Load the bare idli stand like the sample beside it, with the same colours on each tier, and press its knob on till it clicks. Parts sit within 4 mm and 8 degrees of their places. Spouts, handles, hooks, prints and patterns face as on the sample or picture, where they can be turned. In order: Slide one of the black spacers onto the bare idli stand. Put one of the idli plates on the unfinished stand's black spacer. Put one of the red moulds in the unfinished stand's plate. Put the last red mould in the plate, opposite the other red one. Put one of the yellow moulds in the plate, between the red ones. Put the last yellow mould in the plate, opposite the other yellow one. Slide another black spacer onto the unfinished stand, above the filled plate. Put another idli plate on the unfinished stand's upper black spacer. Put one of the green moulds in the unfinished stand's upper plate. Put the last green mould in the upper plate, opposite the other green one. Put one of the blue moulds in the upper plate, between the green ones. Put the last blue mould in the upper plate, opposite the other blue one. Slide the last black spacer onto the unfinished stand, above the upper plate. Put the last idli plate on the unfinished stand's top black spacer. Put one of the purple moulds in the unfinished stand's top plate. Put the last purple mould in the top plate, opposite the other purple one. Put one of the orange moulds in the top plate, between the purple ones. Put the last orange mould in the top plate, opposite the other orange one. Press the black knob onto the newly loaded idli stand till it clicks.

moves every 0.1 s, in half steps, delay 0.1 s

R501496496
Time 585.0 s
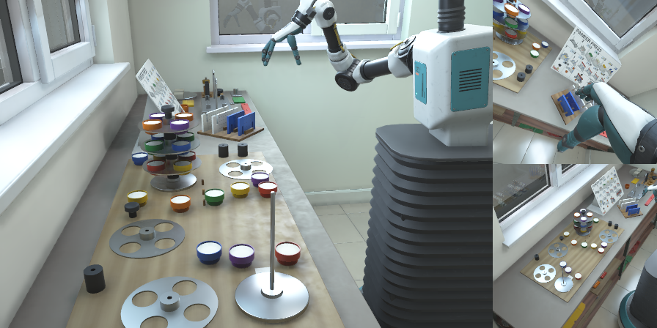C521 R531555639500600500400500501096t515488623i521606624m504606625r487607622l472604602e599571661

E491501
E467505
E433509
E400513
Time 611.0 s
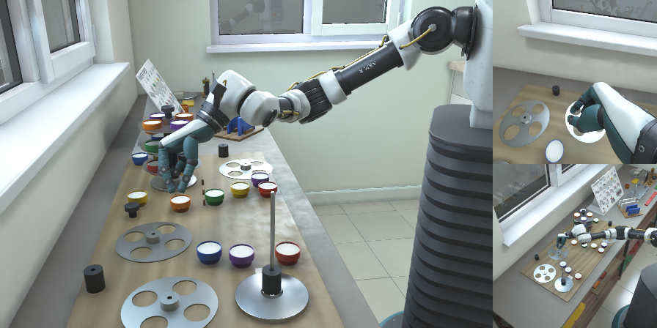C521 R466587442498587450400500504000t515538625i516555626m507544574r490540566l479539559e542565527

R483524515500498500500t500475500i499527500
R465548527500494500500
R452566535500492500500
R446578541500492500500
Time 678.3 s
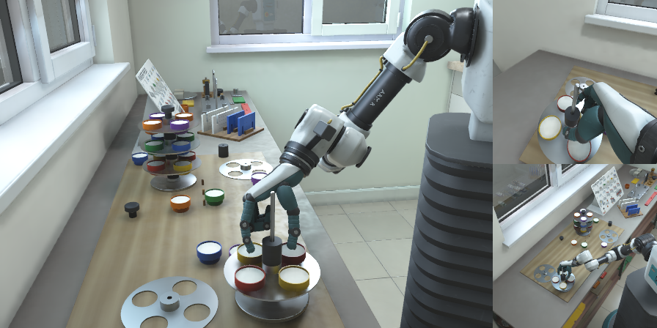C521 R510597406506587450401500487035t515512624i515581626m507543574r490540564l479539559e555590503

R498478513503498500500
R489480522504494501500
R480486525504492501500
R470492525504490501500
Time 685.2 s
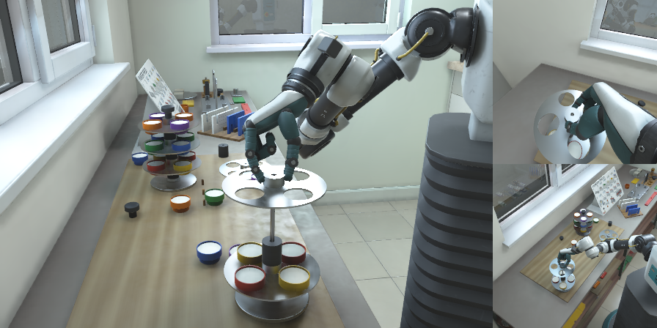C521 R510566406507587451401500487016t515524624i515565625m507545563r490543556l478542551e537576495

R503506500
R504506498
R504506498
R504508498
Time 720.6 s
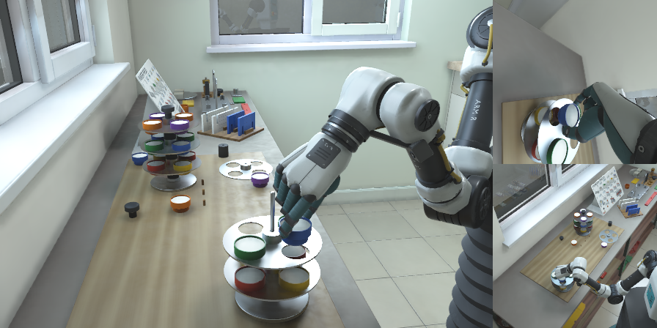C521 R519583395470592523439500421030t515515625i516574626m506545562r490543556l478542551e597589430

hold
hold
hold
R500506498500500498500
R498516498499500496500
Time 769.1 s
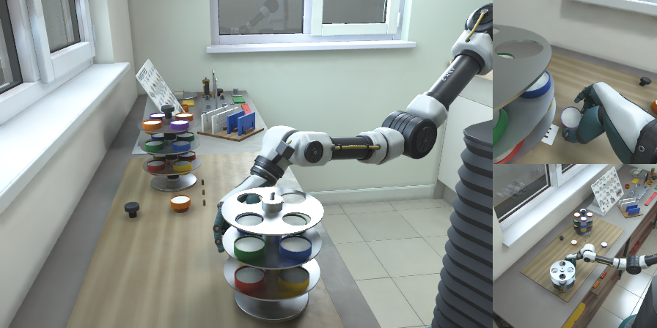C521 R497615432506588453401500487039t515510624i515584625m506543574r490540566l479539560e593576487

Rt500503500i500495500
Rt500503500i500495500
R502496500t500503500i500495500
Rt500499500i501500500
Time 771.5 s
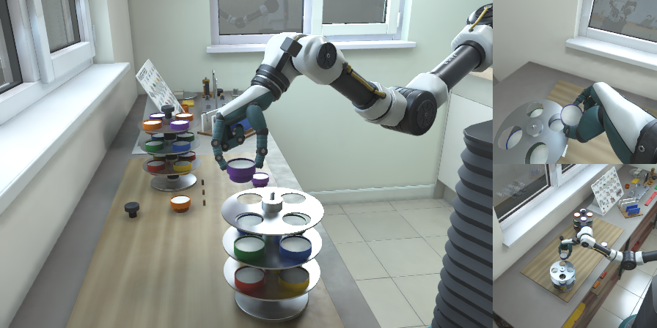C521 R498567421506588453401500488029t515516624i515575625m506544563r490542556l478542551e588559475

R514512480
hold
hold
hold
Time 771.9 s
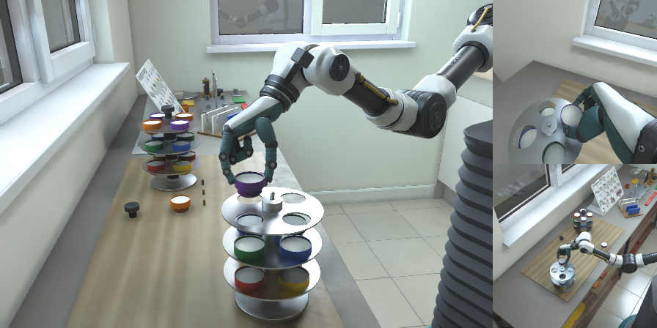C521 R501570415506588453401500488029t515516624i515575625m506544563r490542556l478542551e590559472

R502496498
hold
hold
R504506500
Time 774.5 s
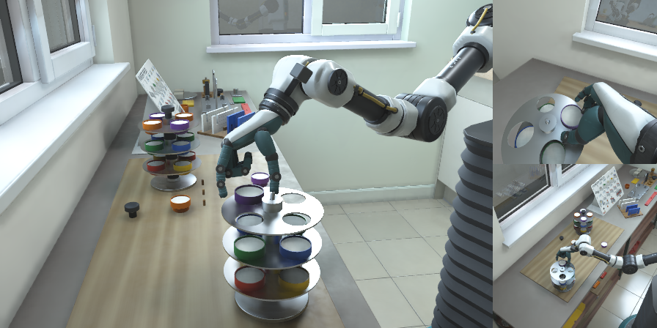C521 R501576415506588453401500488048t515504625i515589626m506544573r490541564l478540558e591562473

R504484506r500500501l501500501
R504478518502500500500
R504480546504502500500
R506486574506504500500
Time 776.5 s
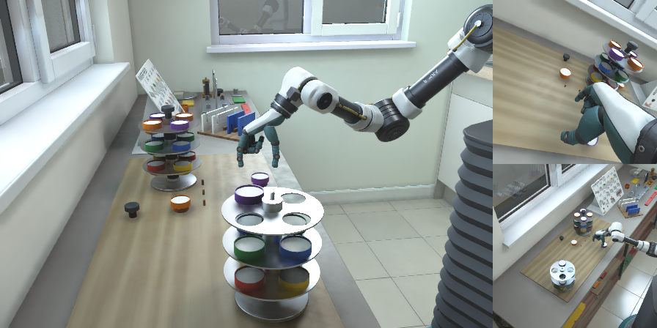C521 R507600508499597477400500508048t515504625i515589626m506544574r490541566l479539559e601583549

R508536570506506500500
R506528548504504500500
R504516524
hold
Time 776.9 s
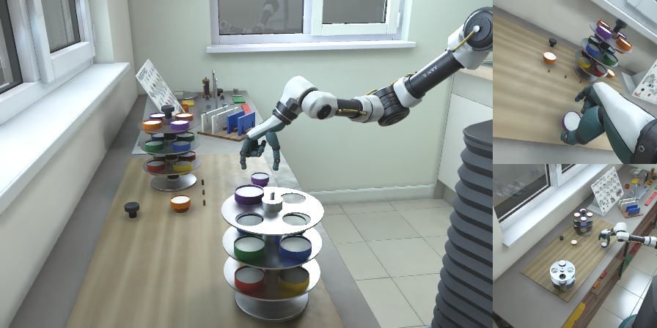C521 R508609523498598481401500512048t515504625i515589626m506544574r490541566l479539559e606577564

hold
hold
hold
R502506504502500500500t500504500i500496500
R502518510
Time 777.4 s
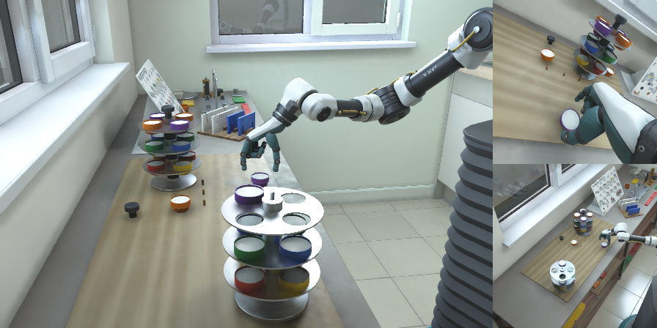C521 R508610524498598482401500513048t515504625i515589626m506544574r490541566l479539559e606577565

R504526510502502500500t500504500i500496500
R504526506t500504500i500496500
R502518500i500496500
R502512500t500503500i500496500
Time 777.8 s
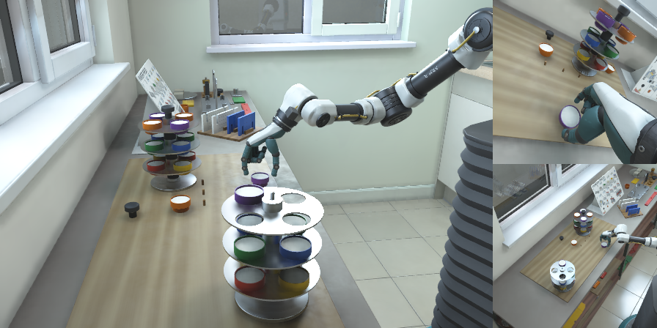C521 R508614526498599483401500513040t515509625i515584626m506544574r490541566l479539559e608578564

Rt500503500i500495500
R502500500t500503500i500495500
Rt500504500i500495500
Rt500504500i500494500
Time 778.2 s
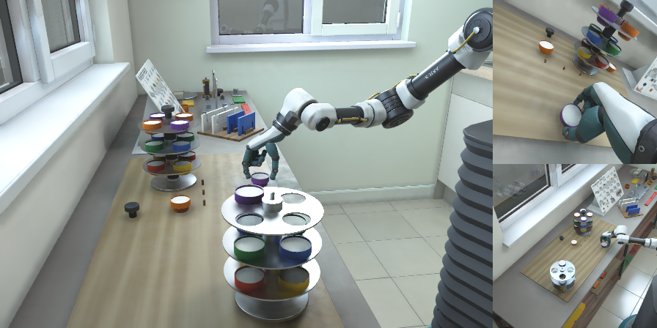C521 R508616526498599483401500514034t515512625i515578626m506544574r490541566l479539559e608579563

Rt500504500i500494500
Ri501495499
Rt501510499i502490498m500500497r500500498l500500498
R502492498t501515498i502486497r500500497
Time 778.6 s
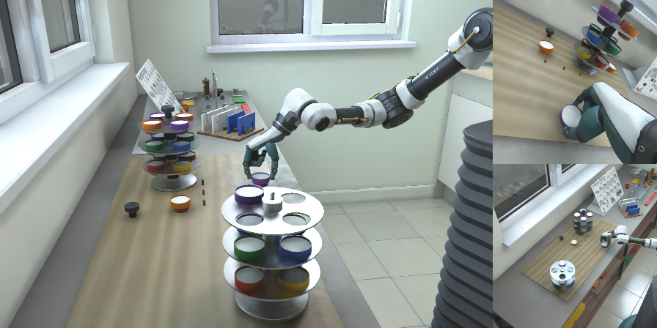C521 R508617526498599483401500514031t515513625i515575626m506544574r490541566l479539559e608579563

R502482496t501515498m500500497r500500497l501500497
R504470488500496500500t501516497i501485497m500500497r500500497
R506454470498492500500m500500497r500500497l501501498
R508438450498486500500m500500497r500500497l500500498
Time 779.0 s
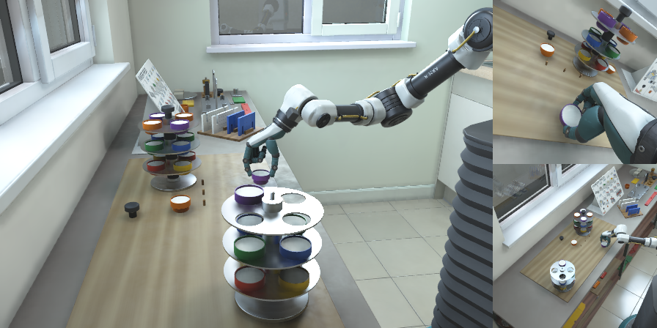C521 R509613525498598483401500512029t515515624i515574625m506544569r490541562l479539556e608579564

R512428422498480500500
R516428400498474500500t501515498m500500497r500501497l500500498
R518430384496470500500
R516434380498470500500m500500497r500501498l500501498
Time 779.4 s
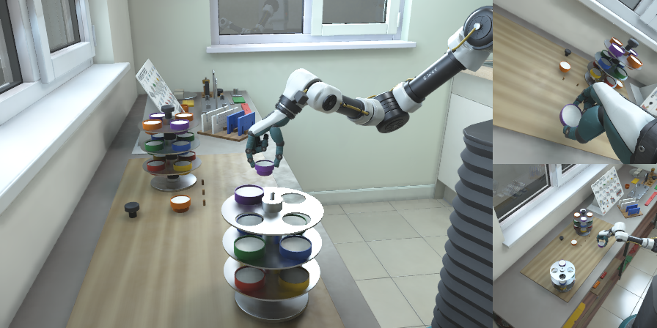C521 R511600509500598481400500497029t515515624i515574625m506544566r490541558l479540553e603580556

R518438380498470500500
R518438380498470500500m500501498r500501498l500501499
R520440378498470498500
R520442378498470498500
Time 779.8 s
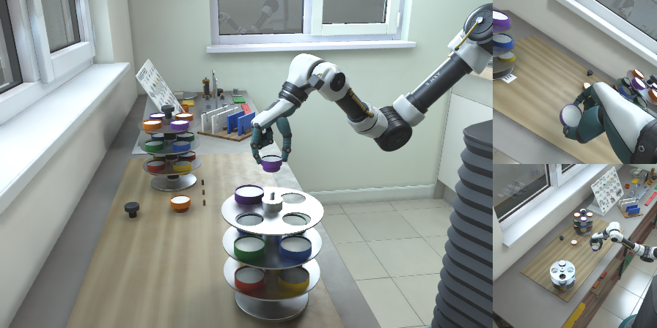C521 R514588484505598480403500476030t515515624i515574625m506544563r490542556l478541552e597586532

R522444376498470500500
R522446378500472500500
R522448376500472500500
R522448374500472502500
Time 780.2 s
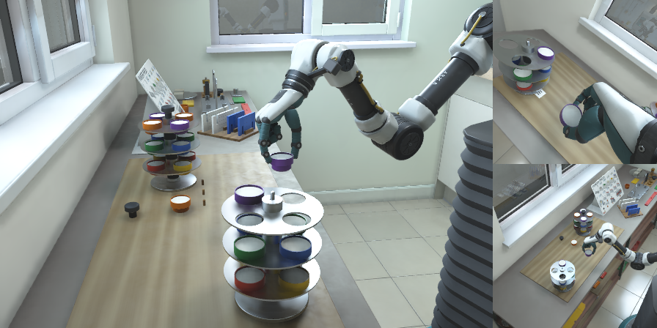C521 R518578460510598481410501457030t515515624i515574625m506545563r490542556l478541552e593582504

R520452374500474502500
R520454374500474502500
R518458372502474502500
R516464370502474502500
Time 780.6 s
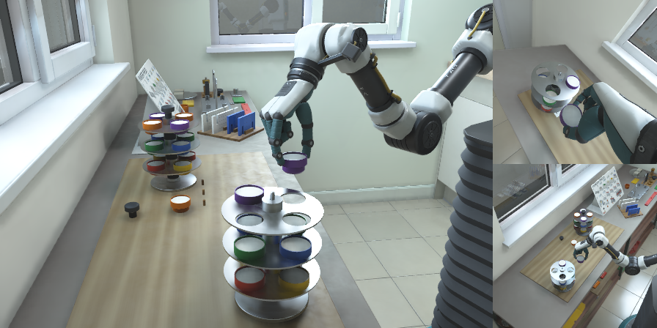C521 R522569434512598484419500441030t515515624i515574625m506545563r490542556l478541552e593571481

R510472368502474502500
R504482372500474502500
R494500386500476502500
R486516406500480504500
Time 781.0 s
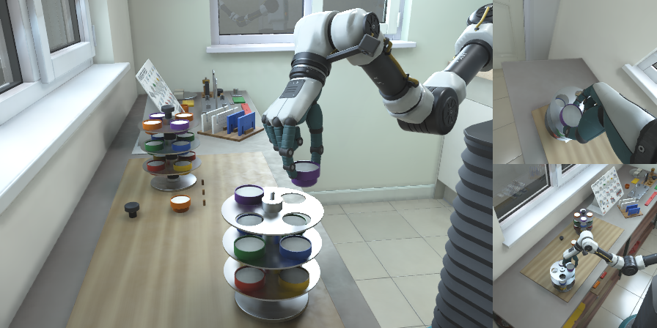C521 R523564408514598488432501427030t515515624i515574625m506545563r490542556l478541552e593556466

R482526438500488504500
R484528464498492502500
R490520486
hold
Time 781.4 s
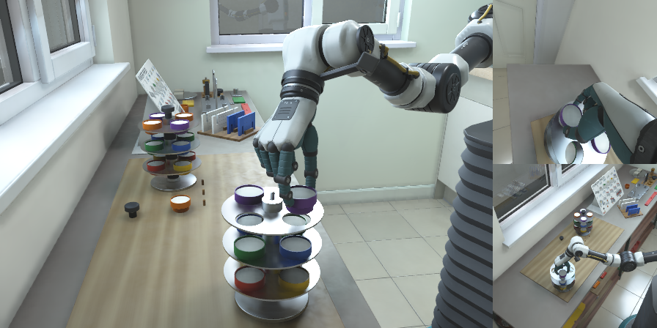C521 R519570396514598490439501421030t515515624i515574625m506545563r490542556l478541552e591544462

hold
hold
hold
R502508500
R502516502
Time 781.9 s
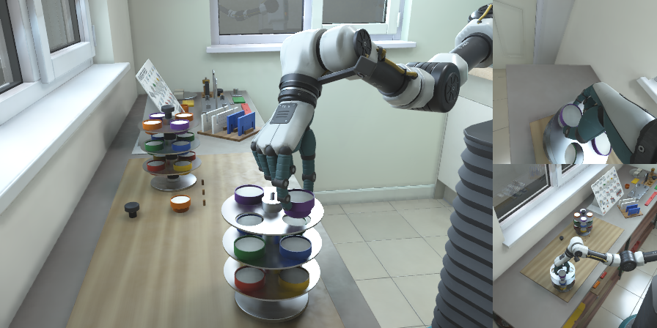C521 R519570396514598489439500421030t515515624i515574625m506545563r490542556l478541552e591543463

R504522502
R504518500
R504512500
R504508500
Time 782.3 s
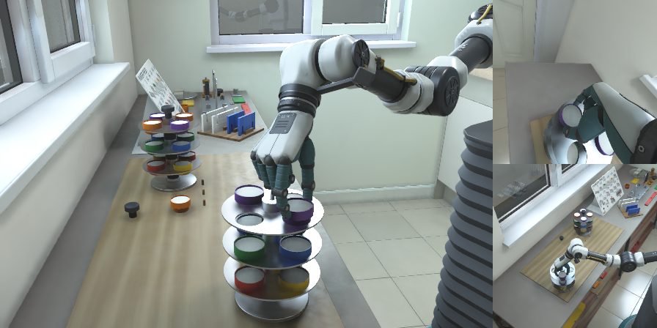C521 R519575396514598489439500421030t515515624i515574625m506545563r490542556l478541552e591545463

hold
hold
hold
R504496500502500500500t501512499i501489498r500501500l500501499
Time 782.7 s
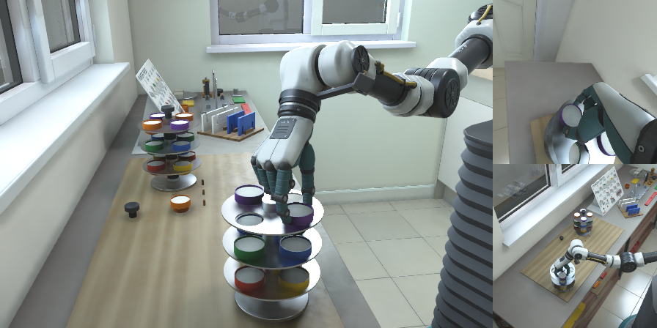C521 R519576396514598489439500421030t515515624i515574625m506545563r490542556l478541552e591546463

Rt500504500i500496500r500501500l500501500
Rt500499500i500501500r500499500l500500501
Rt500497500i500503500r500499500l500499501
Rt500495500i500505500l500499500
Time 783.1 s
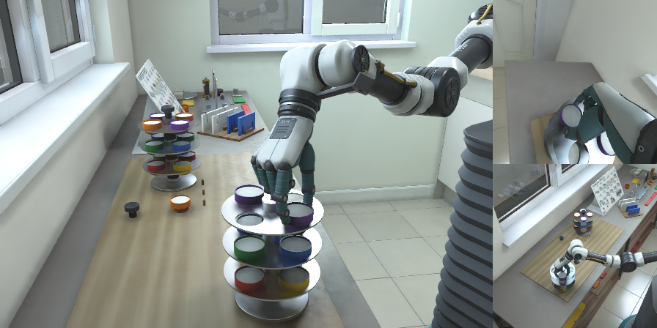C521 R519576396514598490439501421032t515513624i515576625m506545563r490542556l478542552e591546463

Rt500488500i500514500m500499505r500499504l500500501
Rt500492500i500512500m500498507l501498505
Rt500496500m500499507r500499507l501499504
Rm500500506
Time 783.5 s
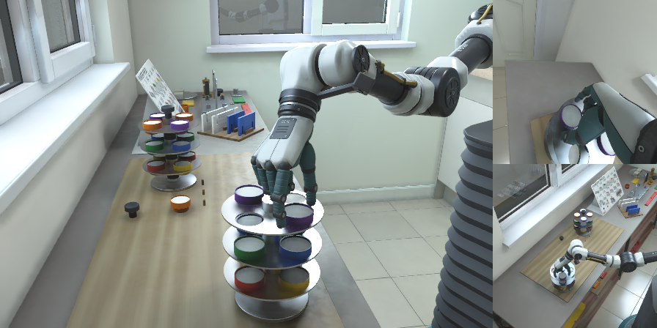C521 R519576396514598490439501421048t515503624i515589626m506543569r490541560l478540555e591546463

Rt500501500r500500504l500500502
hold
R502494500m500500501r500500502l500500502
R502488500m500500501
R498476508500502502500l501500501
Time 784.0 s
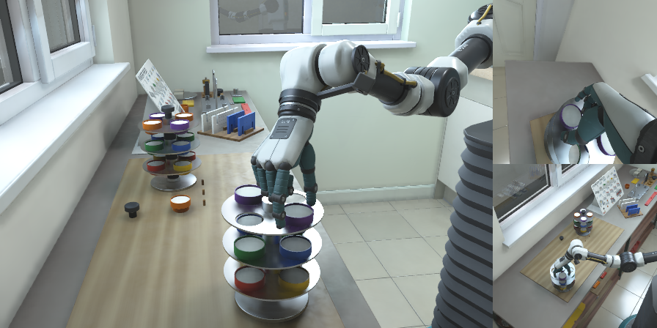C521 R519576396514598490439501421048t515504624i515589625m506543573r490540565l478540558e591545463

R490464522500504502500l501499501
R476460550500508502500
R462462578500512500500
R458474606502514500500
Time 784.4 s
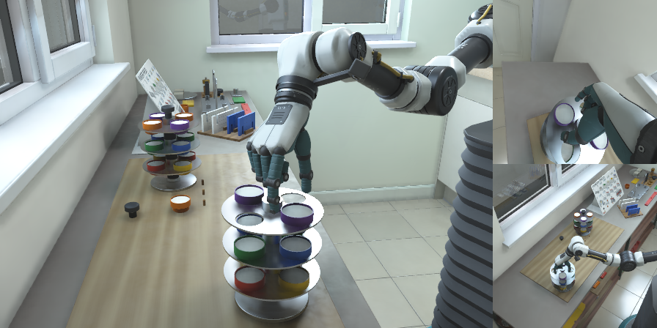C521 R516570401513599489437500423048t515504624i515590625m506543574r490540566l479539559e590545464

R462486620502516500500
R472502626502516502500
R480514630500516502500
R486526628500514500500
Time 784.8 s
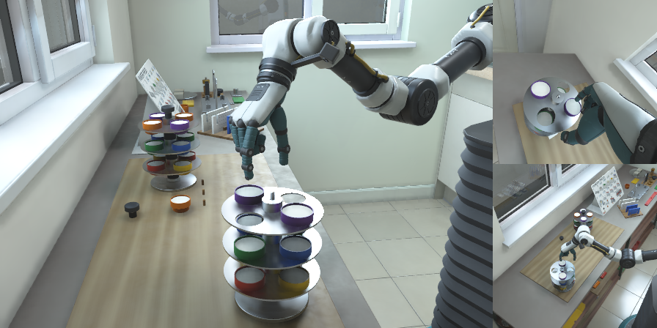C521 R508568424511599489429500430048t515504624i515590625m506543574r490540566l479539559e585554475

R486534626500512498500
R486540622500510498500
R486546622500510498500
R488544614500510500500
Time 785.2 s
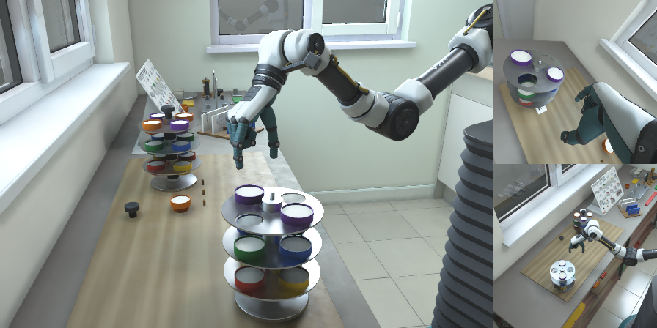C521 R505575449510599487423500437047t515504624i515590625m506543574r490540566l479539559e583567493

R490538600500510500500
R494530578500508500500
R496522556500506498500
R498510530
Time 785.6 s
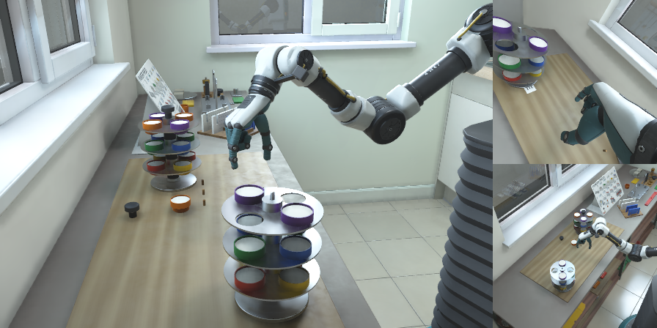C521 R502584470510599486419500442047t515504624i515590625m506543574r490540566l479539559e584574512

hold
hold
hold
hold
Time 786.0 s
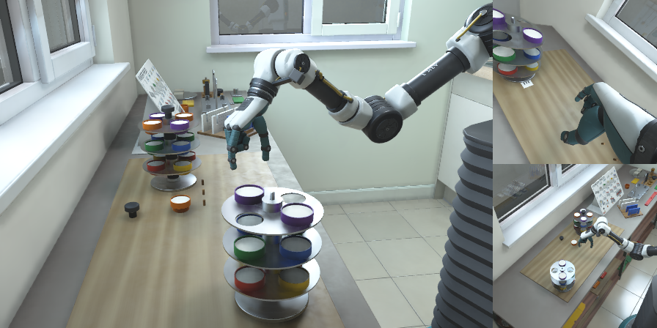C521 R501585474510598486418501443047t515504624i515590625m506543574r490540566l479539559e584574515

R504496500
B505494500
B514485499
B524475499
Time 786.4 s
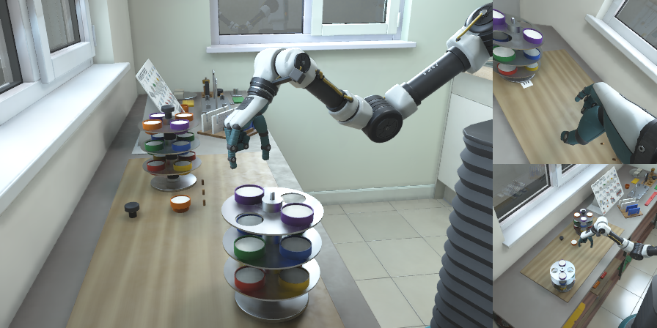C521 R501584474510599486418500443047t515504624i515590625m506543574r490540566l479539559e583574516

B532467499
B538460500
B541456499
B541456499
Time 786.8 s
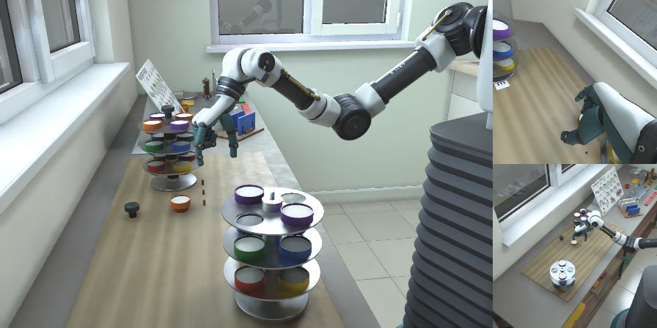C521 R479585480510599486418501443047t515504624i515590625m506543574r490540566l479539559e565574521

B539459499
B535464500
R508494496500500502500 B528471500
R508492496 B519480499
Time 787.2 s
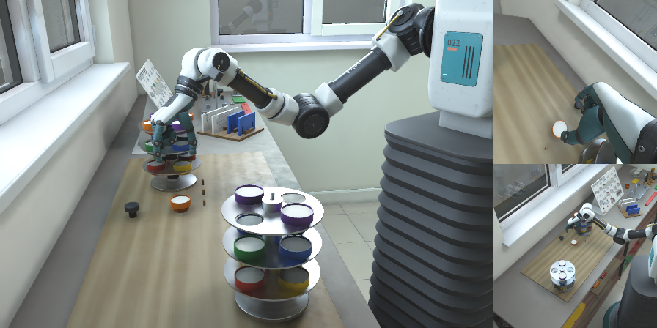C521 R456586487511598486418501443047t515504624i515590625m506543574r490540566l479539559e541574527

B509491499
hold
hold
hold
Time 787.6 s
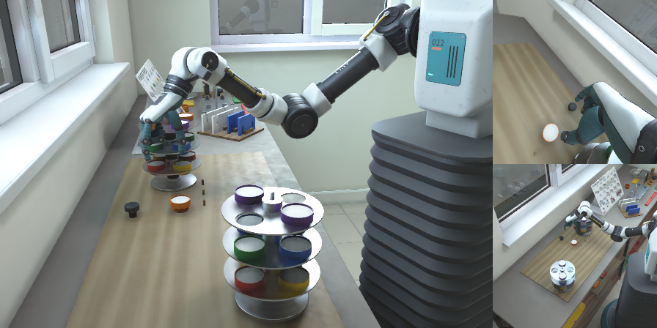C521 R452585488510599486417500443047t515504624i515590625m506543574r490540566l479539559e535575529

hold
hold
hold
hold
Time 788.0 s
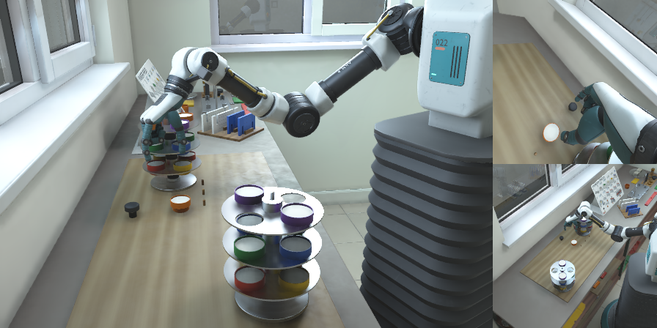C521 R452586488510599486418500443047t515504624i515590625m506543574r490540566l479539559e534574529

hold
hold
hold
R502482514500502500500
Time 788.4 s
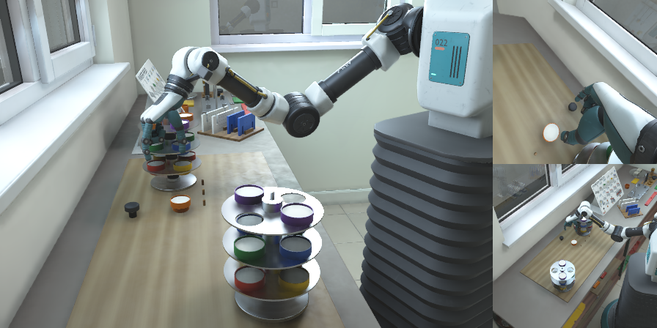C521 R452585488510599486418500443047t515504624i515590625m506543574r490540566l479539559e534574529

R504464532498506500500
R505442560498510500500
R505430580498512498500
R501422600498512498500
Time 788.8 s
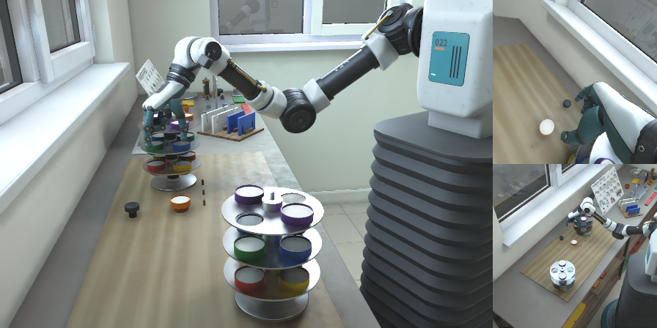C521 R452578497509598485415500448047t515504624i515590625m506543574r490540566l479539559e533573535

R495428612496512498500
R487442622496512498500
R481458630498512498500
R473476630498512498500
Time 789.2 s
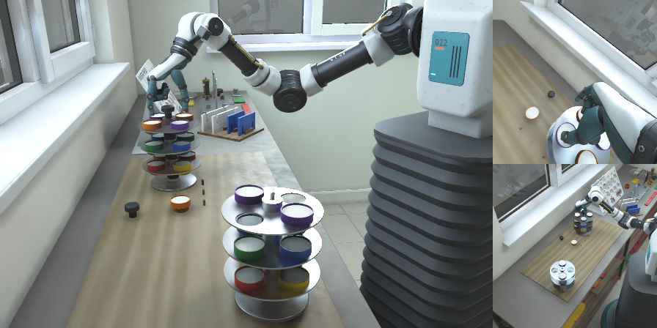C521 R450565520509598482411500455047t515504624i515590625m506543574r490540566l479539559e531564556

R465490628498512500500
R461512624500512500500
R461534616502510502500
R465564600502510502500
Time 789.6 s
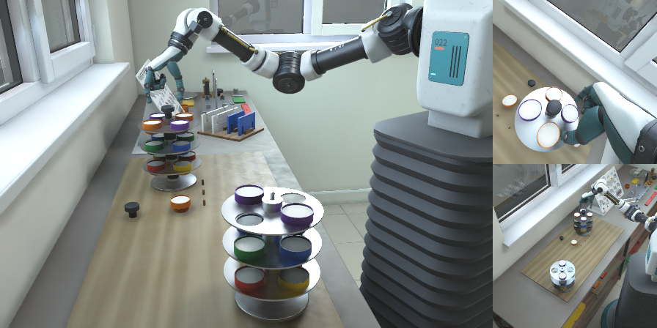C521 R442566545508598480407500462047t515504624i515590625m506543574r490540566l479539559e533553572

R471588582502510502500
R477612562504508502500
R482622544504506502500
R488620528504504502500
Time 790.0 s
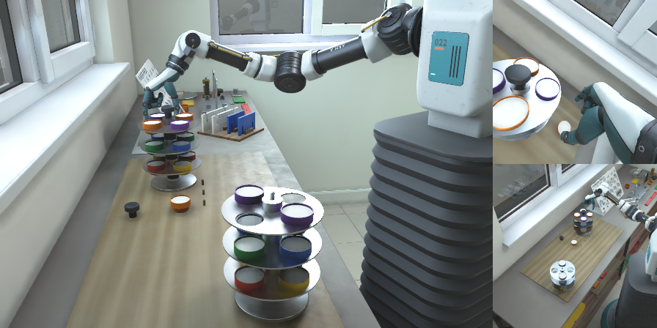C521 R436585562507598481405500468047t515504624i515590625m506543574r490540566l479539559e534553574

R492610520504504502500
R496586510504504502500
R498562506
R502532502
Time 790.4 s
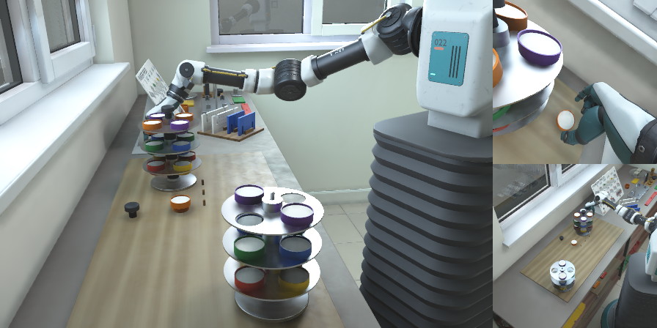C521 R434606566506598483405500470047t515504624i515590625m506543574r490540566l479539559e533558568

R504508498
hold
hold
hold
hold
